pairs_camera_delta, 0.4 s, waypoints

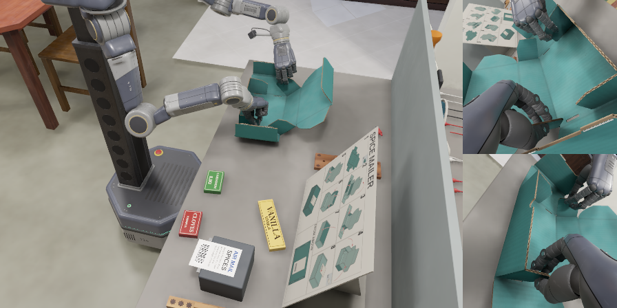R 79 -109 1366, 17 74 65, 50 -63 59, 0, tips 9 42 122, 25 47 123, 4 57 125, -11 43 56, -22 42 50. L 199 -279 1484, 25 69 68, 5 -71 70, 0, tips 15 -40 123, 26 -50 123, 6 -54 125, -10 -40 63, -21 -39 56. Base. Camera 942, -1 -70 -72

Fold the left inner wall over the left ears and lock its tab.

R: position x=-1 y=+12 z=+11 rotation rx=-0.4 ry=-0.4 rz=+0.1 thumb thumb_x=+11 thumb_y=+34 thumb_z=-19 index index_x=-6 index_y=-11 index_z=-6 middle middle_x=+1 middle_y=-18 middle_z=-10 ring ring_x=+0 ring_y=+0 ring_z=+0 little little_x=+1 little_y=-1 little_z=+1 | L: position x=-30 y=+9 z=+12 rotation rx=-0.2 ry=+1.4 rz=-2.0 thumb thumb_x=+5 thumb_y=-34 thumb_z=-18 index index_x=-6 index_y=+12 index_z=-6 middle middle_x=-2 middle_y=+19 middle_z=-11 ring ring_x=+0 ring_y=+0 ring_z=-4 little little_x=+1 little_y=+0 little_z=-2 | base forward=+0 left=+0 turn_left=+0.0
